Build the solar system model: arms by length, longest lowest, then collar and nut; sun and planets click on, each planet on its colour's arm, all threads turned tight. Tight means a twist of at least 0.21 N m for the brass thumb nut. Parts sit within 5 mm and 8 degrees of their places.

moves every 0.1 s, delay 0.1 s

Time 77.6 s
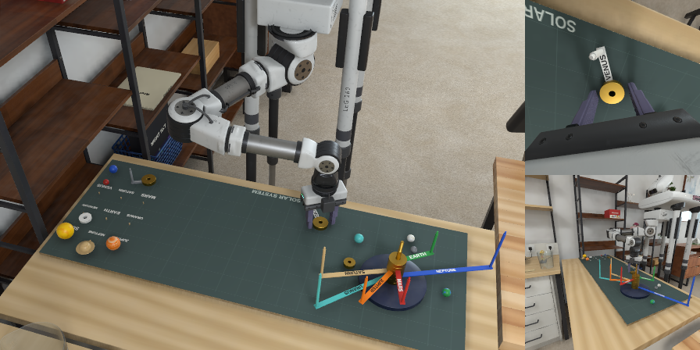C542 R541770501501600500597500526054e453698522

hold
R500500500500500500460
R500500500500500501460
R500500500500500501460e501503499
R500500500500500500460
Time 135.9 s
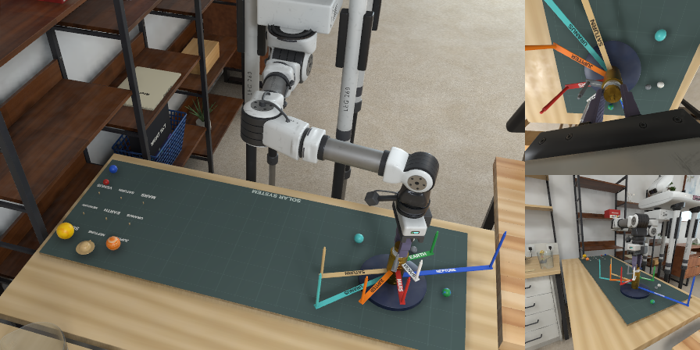C542 R581739453500600500504500600028e500680495

hold
hold
R500500500500500500512
hold
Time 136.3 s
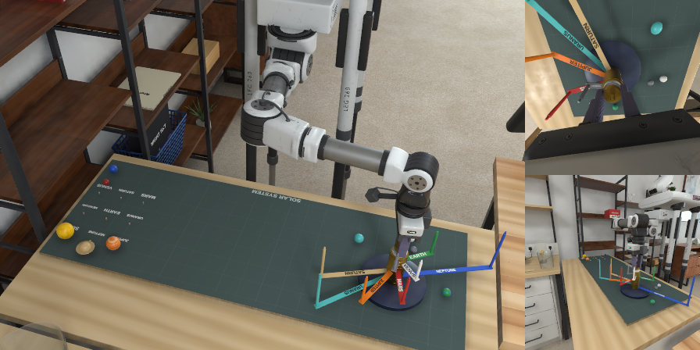C542 R581739453500600500511500599028e500680495

hold
hold
R500500500500498500500
R500500500500486500500
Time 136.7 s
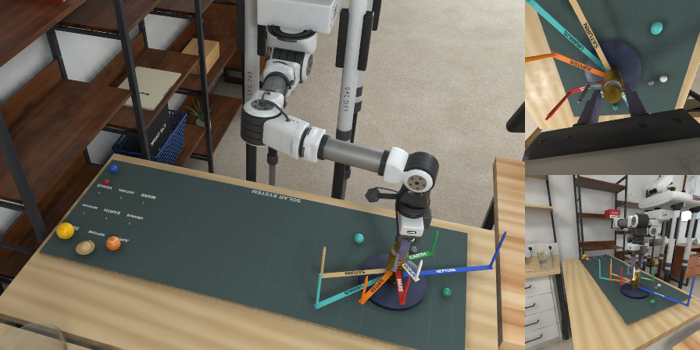C542 R581739453500600500510500599040e500680495

R500500500500472500500
R500500500500459500500
R500500500500450500500
R500500500500445500500
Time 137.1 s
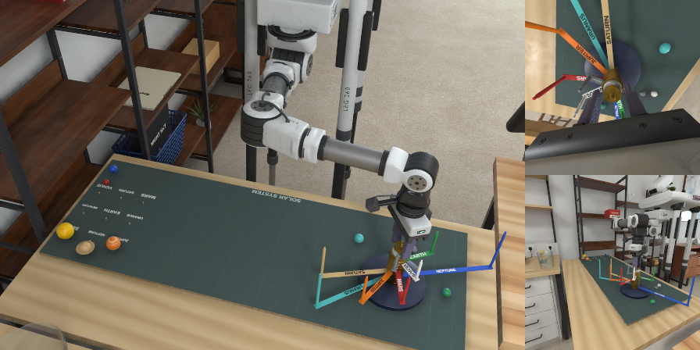C542 R581739453500600500467500594040e500680495

R500500499500443500500
R500500499500443500500
R501500500500444500500
R501500500499444500500
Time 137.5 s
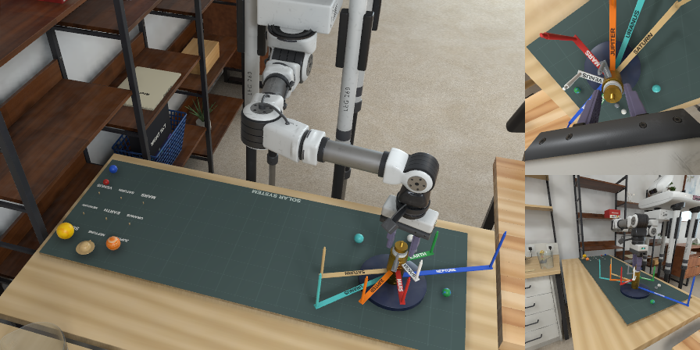C542 R581739453500600500405500531040e500682494

R500500500499444500500
R500500500500444500500
R500500500500444500500e501506499
R500500500500444500500
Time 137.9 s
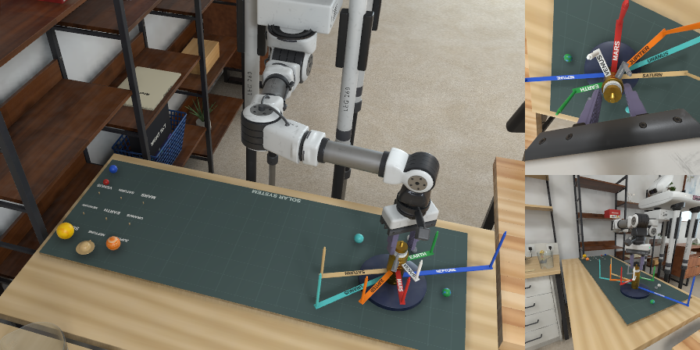C542 R581739453500600500407500462040e500683494

R500500501500444500500
R500500500500443500500
R500500500500443500500
R500500500500444500500
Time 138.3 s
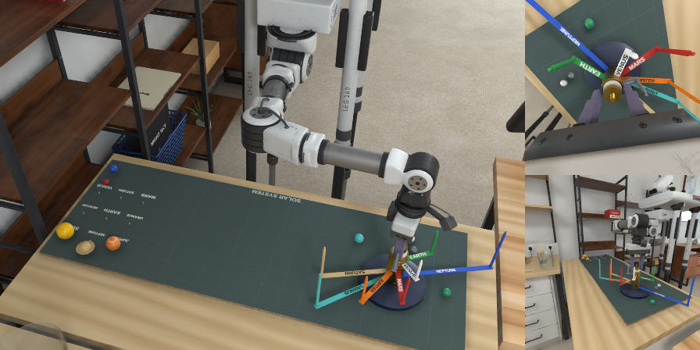C542 R581739453500600500464500407040e500685494

R500500500500444500500
R500500500500444500500
R500500501500444500500
R500500501500444500500
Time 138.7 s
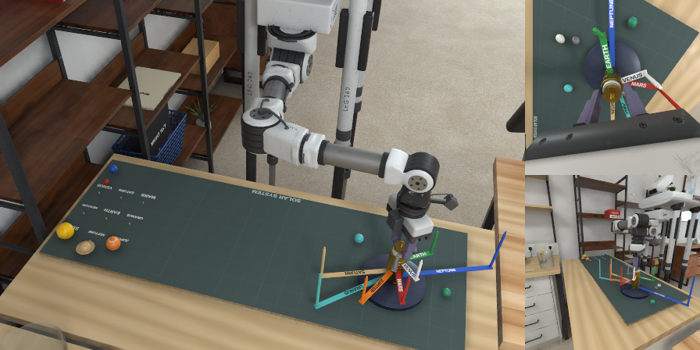C542 R581739453500600500551500414040e500685494

R500500500500444500500
R500500500500444500500
R500500500500443500500
R499500500500443500500
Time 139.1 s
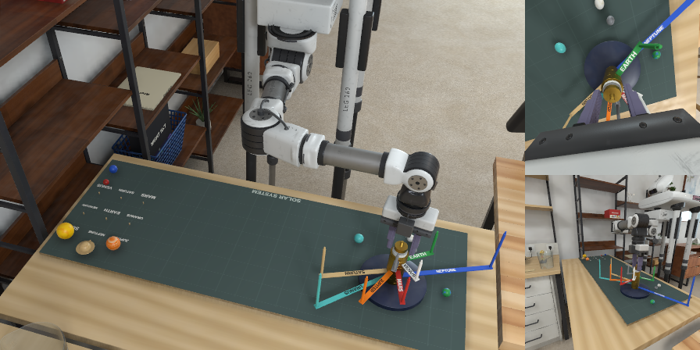C542 R581739453500600500595500468040e500686494

R499500500500444500500
R500500500500444500500
R500500500499445500500e499505500
R500500500499453500500
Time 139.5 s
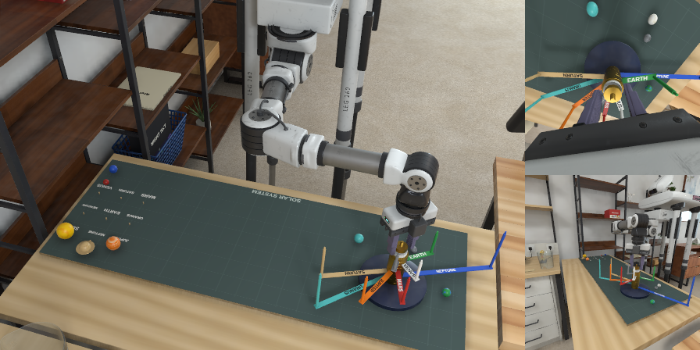C542 R581739453500600500588500547040e500686494

R500500500500463500460
R500500500500479500500
R500500500500492500500
hold
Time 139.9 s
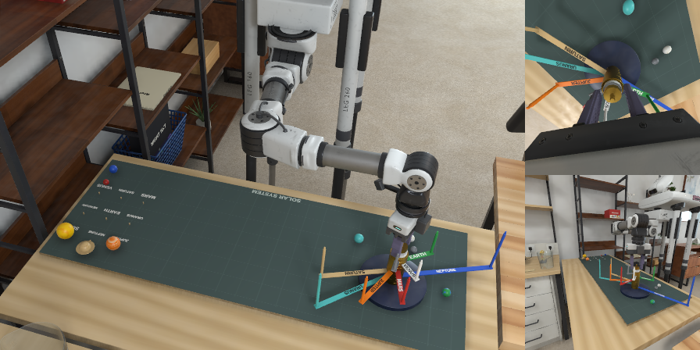C542 R581739453500600499559500581033e499687494

hold
hold
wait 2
R500500500500514500500
R500500500500529500500
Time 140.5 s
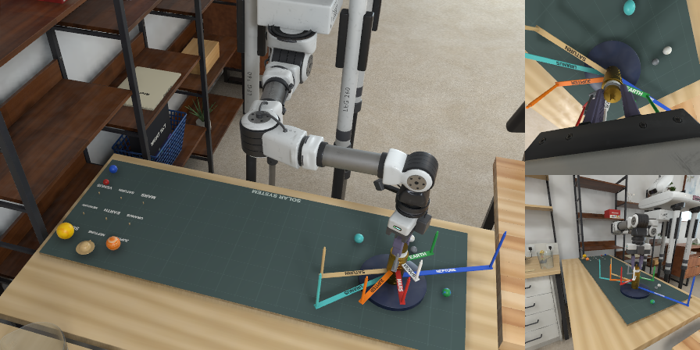C542 R581739453500600499560500580028e499687494

R500500500500542500500
R500500500500551500500
R500500500500555500500
R500500500500556500500
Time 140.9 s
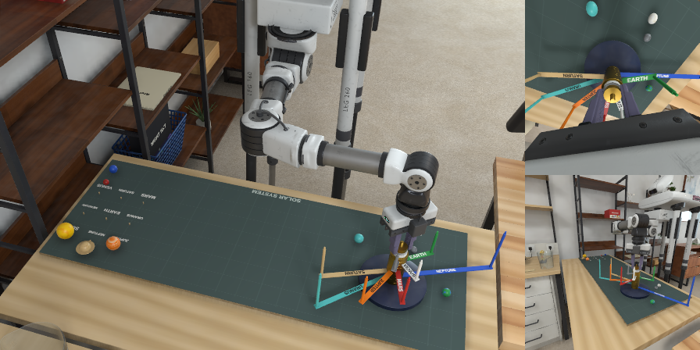C542 R581739453500600499596500528028e500686494

R500500500500557500500e500502500
R500500500500557500500
R500500500501556500500
R500500500500556500500
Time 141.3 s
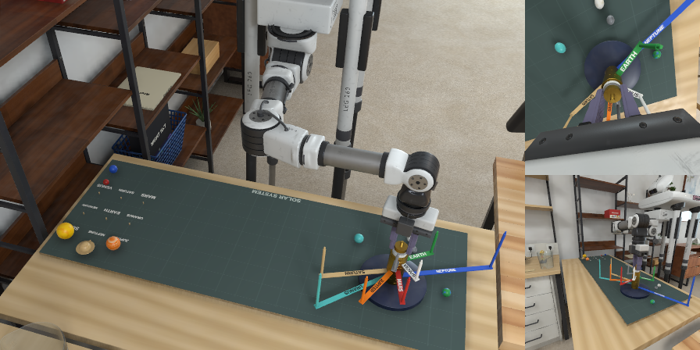C542 R581739453499600499586500450028e500686494

R500500500500556500500
R500500500500557500500
R500500500500557500500
R500500500500556500500
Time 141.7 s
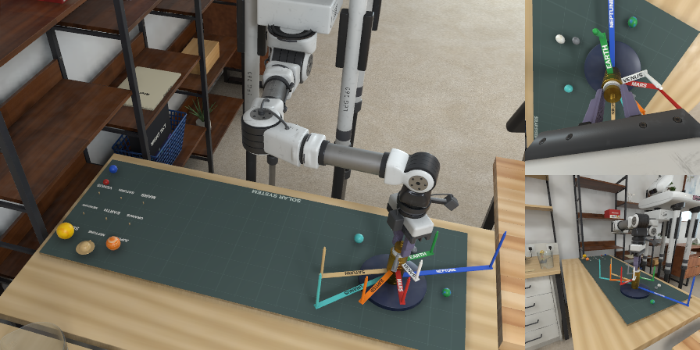C542 R582739453499600500513500401028e500685494

R500500500500556500500e500500500
R500500500500556500500
R500500500500557500500
R500500500500557500500
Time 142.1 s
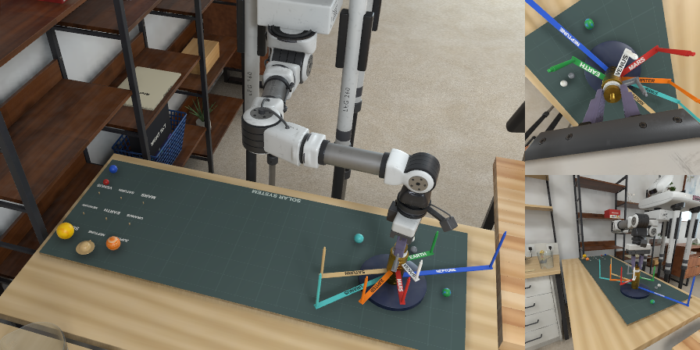C542 R582739453500600500445500416028e500685494

R500500500500556500500
R500500500500556500500e500499500
R500500500500556500500
R500500500500557500500
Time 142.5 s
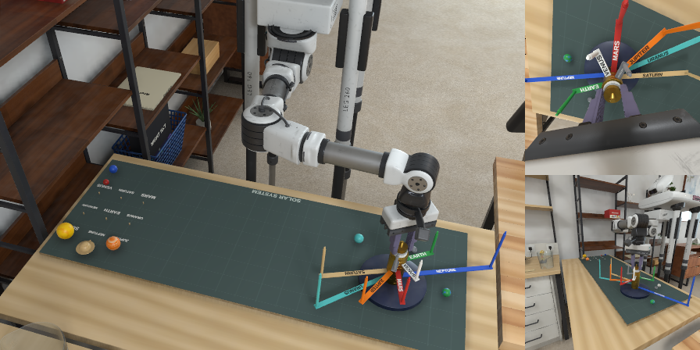C542 R581739453500600500402500482028e500683494

R500500500500557500500
R500500500500556500500
R500500500500556500500e500499500
R500500500500556500500
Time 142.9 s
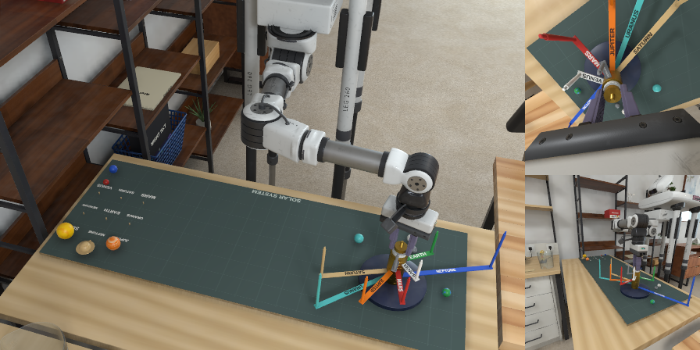C542 R581740453500600500419500559028e500682494

R500500500500557500500
R500500500500555500500
R500500500500547500500
R500500500500537500500
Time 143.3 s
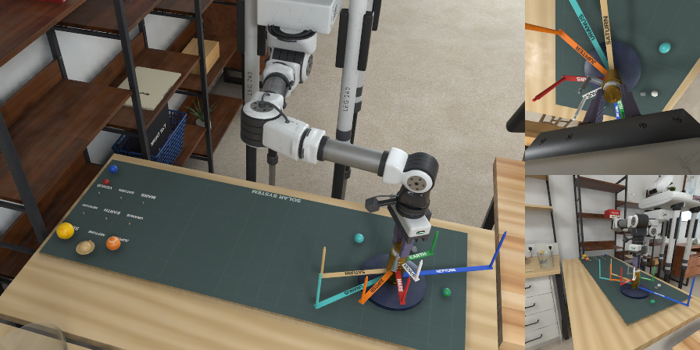C542 R581740453500600500485500599028e500681495

R500500500500522500500
hold
hold
hold
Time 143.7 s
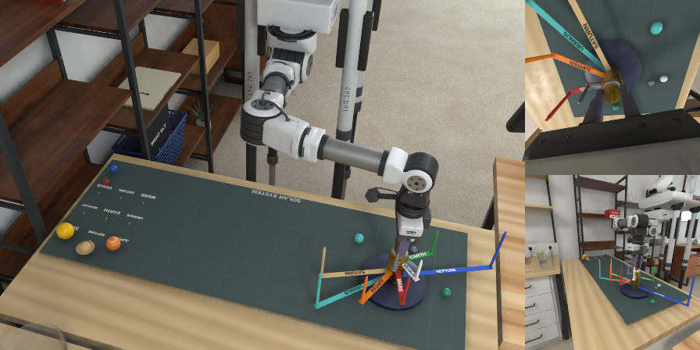C542 R581740453500600500512500599028e500680495

R501500500500500500512
hold
hold
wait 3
R499500500500492500500
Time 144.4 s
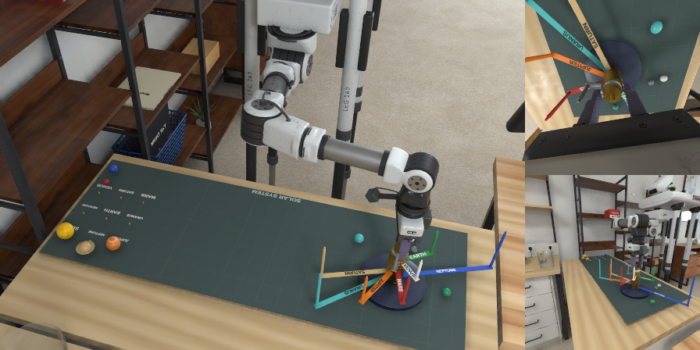C542 R581740453500600500512500599040e500680495

R499500500500478500500
R499500500500463500500
R500500500500451500500e498507500
R500500500500444500500
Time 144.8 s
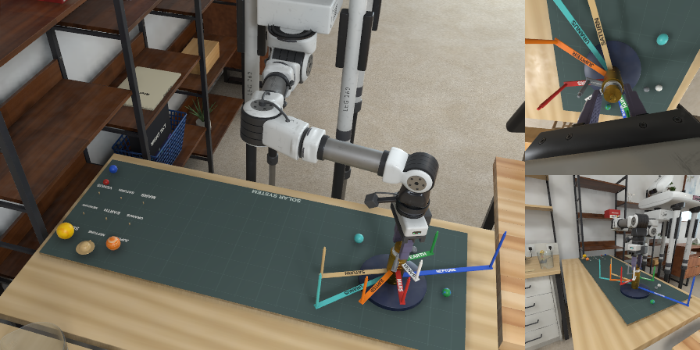C542 R581739453500600500474500597040e499681495

R500501500500441500500
R501500499499440500500
R501500500499440500500
R500500500500440500500
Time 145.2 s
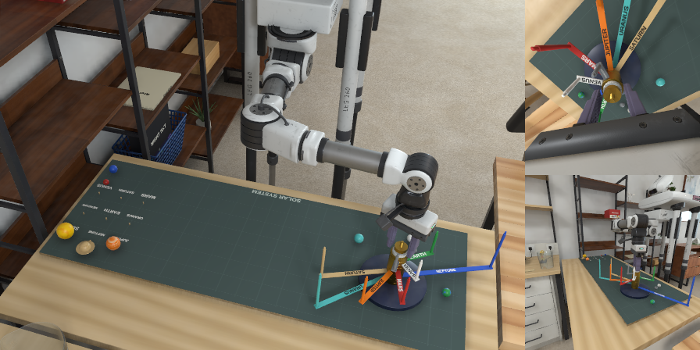C542 R581740453500600499410500545040e500683494

R500500500500441500500
R500500500500441500500
R500500500500440500500
R500500500500440500500
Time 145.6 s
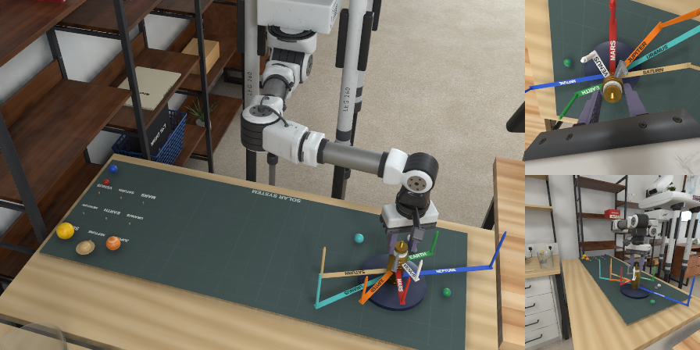C542 R581740453500600500404500472040e500684494

R500500500500441500500
R500500500499441500500
R500500500499440500500
R500500500500440500500
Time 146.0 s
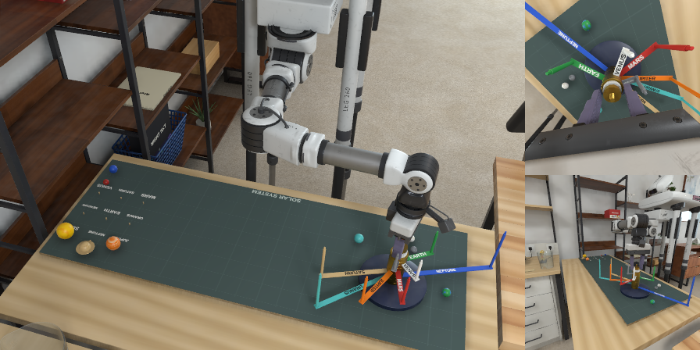C542 R581740453500600500469500405040e500685494

R500500501500440500500e501506499
R500500501500441500500
R500500501500441500500
R500500500500440500500
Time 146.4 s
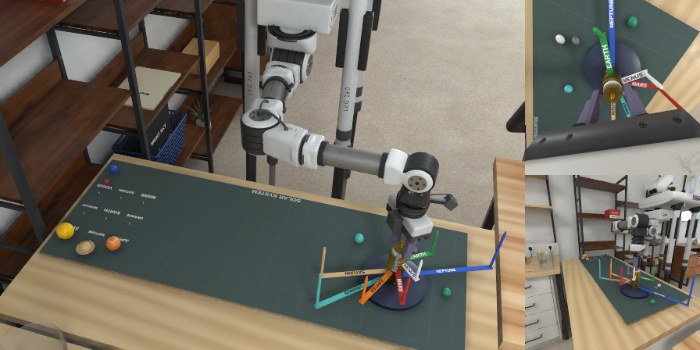C542 R581740453500600500542500409040e500686494

R500500500500440500500
R500500500500441500500
R500500500500441500500
R500500500499445500500
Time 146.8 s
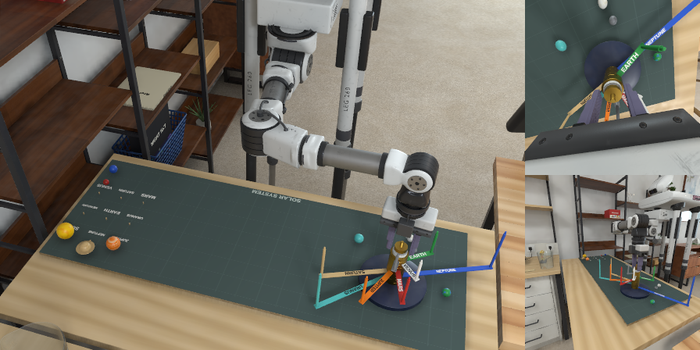C542 R581740453500600500599500483040e500686494

R500500499499454500500
R499500500500469500460
R499500500500486501500
R500500500
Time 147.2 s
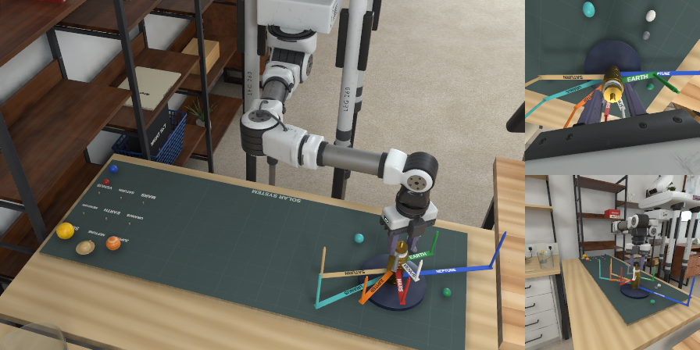C542 R581740453500600500592500539040e499686494

R501500500500500500500
hold
hold
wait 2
R500500500500514500500
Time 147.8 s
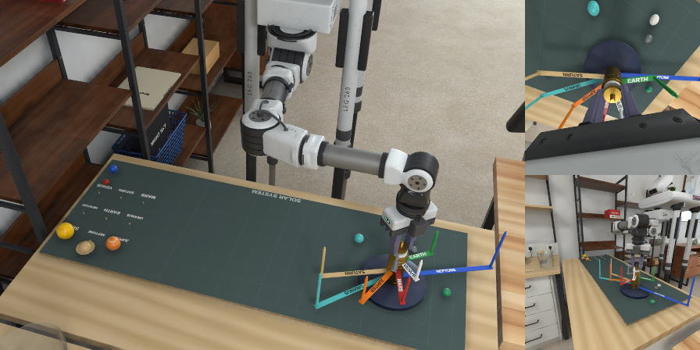C542 R581740453500600499592501540028e500686494

R500500500500530500500
R500500500500545500500
R500500500500554500500e500503500
R500500500500558500500
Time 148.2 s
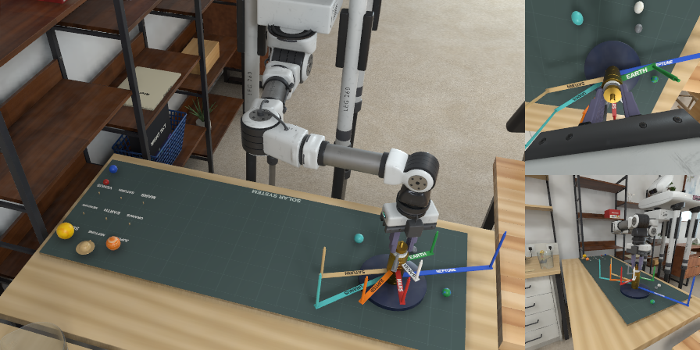C542 R581740453499600499600501503028e500686494

R500500500500559499500
R500500500500559499500
R500500500500559500500
R500500500500559500500
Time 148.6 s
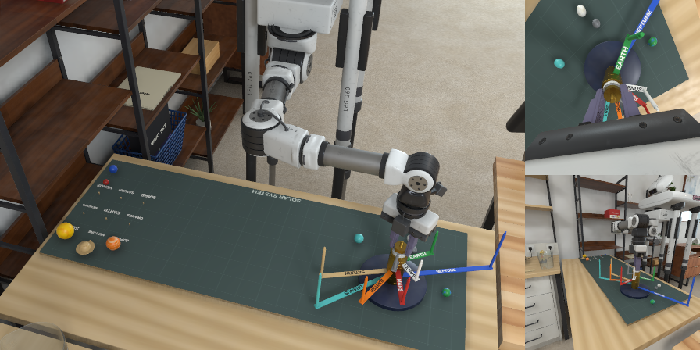C542 R582740453500600500569500428028e500686494

R500500500500559500500
R499500500500559500500
R499500500500560500500
R499500500500560500500e499502500
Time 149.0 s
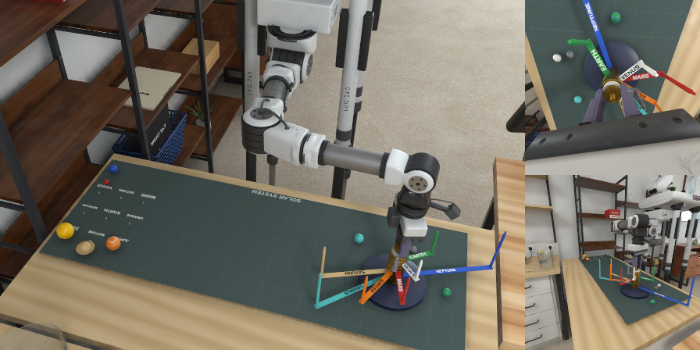C542 R582740453500600500481500402028e500685494

R499500500500559500500
R499500500500559500500
R499500500500560500500
R499500500500560500500
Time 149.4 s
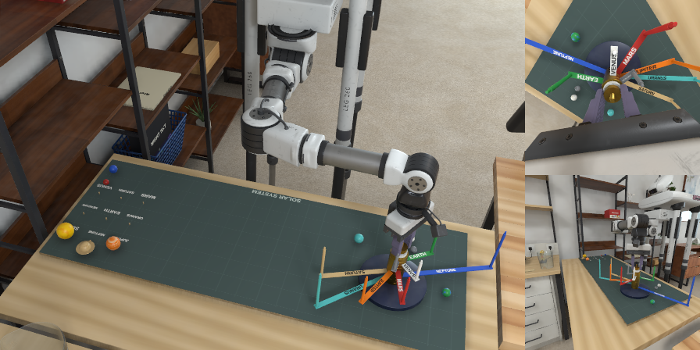C542 R581740453500600500419500441028e500685494

R500500500501558500500
R500500500501550500500
R500500500500540500500
R500500500500524500500
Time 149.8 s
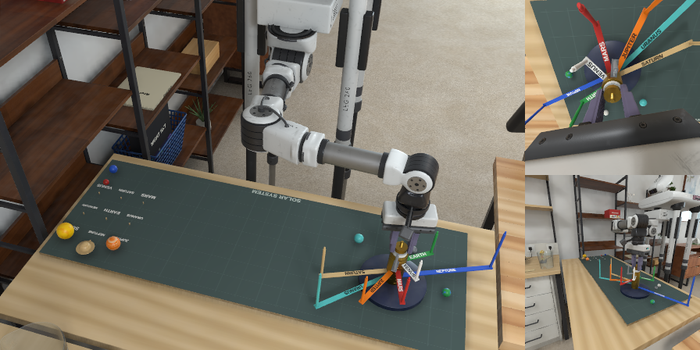C542 R581740453500600500401500516028e500683494

hold
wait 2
R500500500500501500513
hold
hold
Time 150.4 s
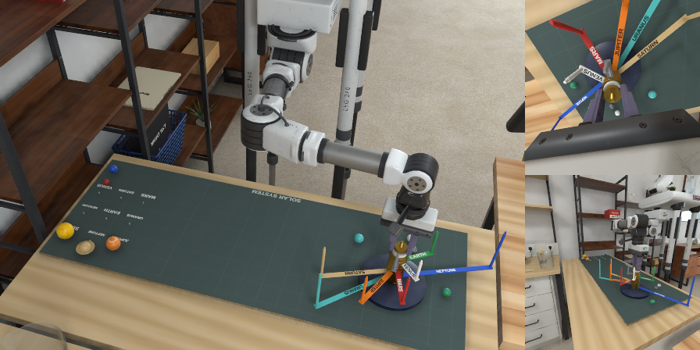C542 R581740453500600500407500536028e500683494

hold
hold
hold
R500498500
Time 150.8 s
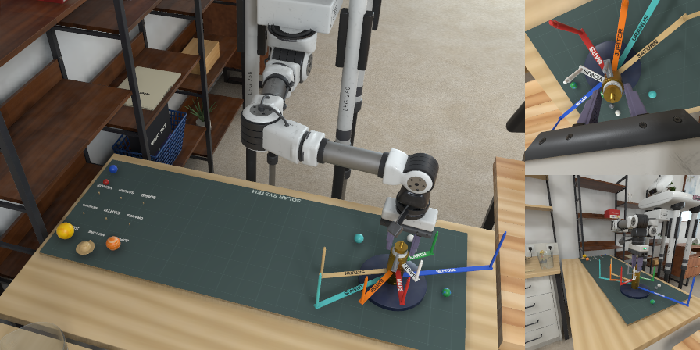C542 R581740453500600500407500536041e500683494

R500496500
R500490500
R499483500
R492476502500499500516
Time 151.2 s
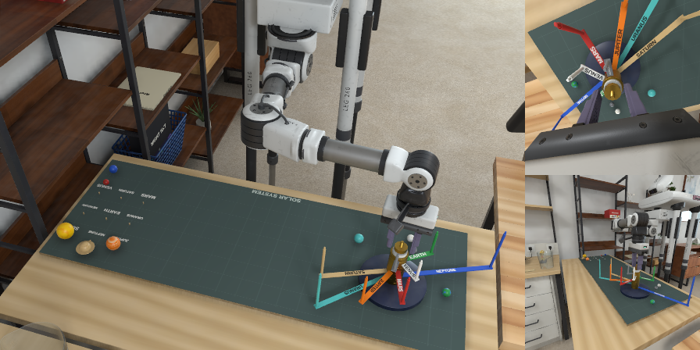C542 R581737453500600500407500536041e500682494

R480473504500496500500
R464476506500492500500
R448482508500488500500
R439489511500486500500e447501522
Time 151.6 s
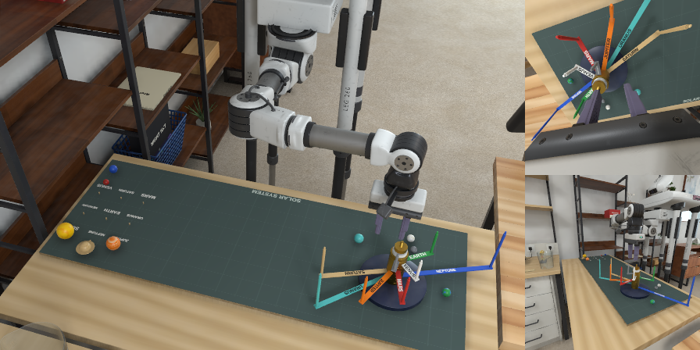C542 R567726455500600500404500526054e487676499

R435494512500486500500
R435499512500486500500
R435501511501485500500
R436503512501485501500
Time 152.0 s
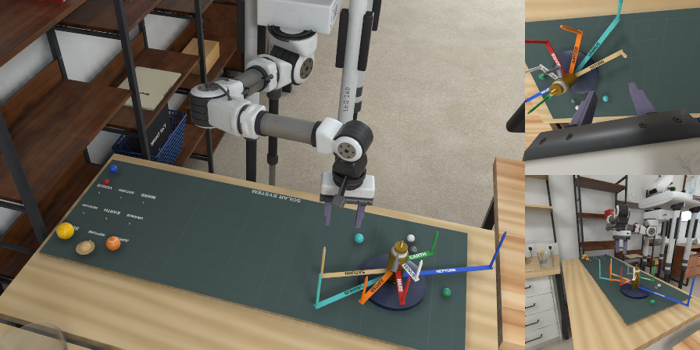C542 R544725459501600499400501509057e470677508

R436504511500486501500
R436506511500486500500
R435507512501486500500e464513540
R436507512501485501500
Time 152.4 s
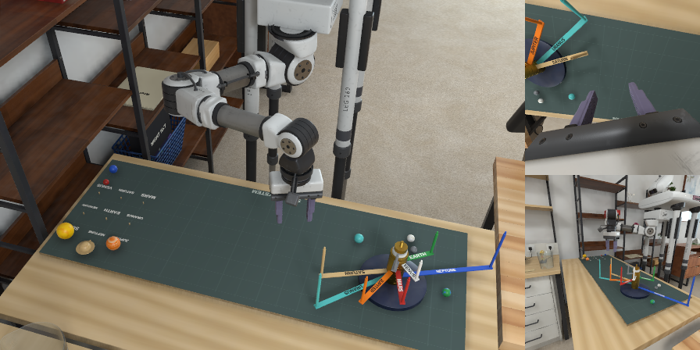C542 R517726464501600500401501487057e452680523

R436508511500485501500
R436508511500486500500e476495543
R436509512500486500500e479494543
R436509512500486501500e482500541
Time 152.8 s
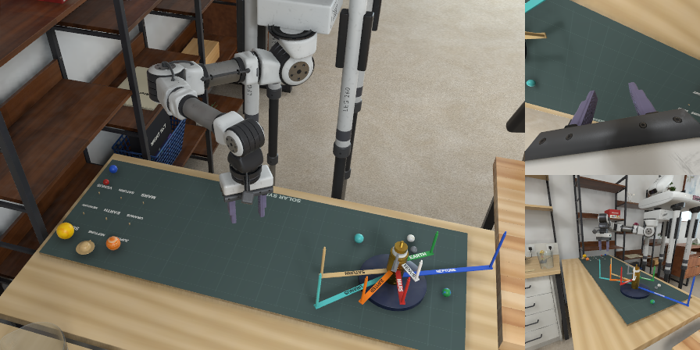C542 R490730468501600500406501467057e440683541

R436511511500485500500
R436511511500485500500
R436511511500486501500
R437511511500486501500
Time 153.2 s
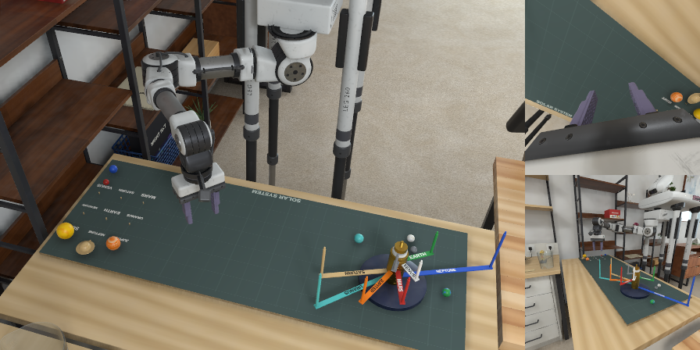C542 R463734473500600500415500448057e433685557

R437512511500486500500
R436513512500485500500
R436513512500485501500
R437513511500486501500
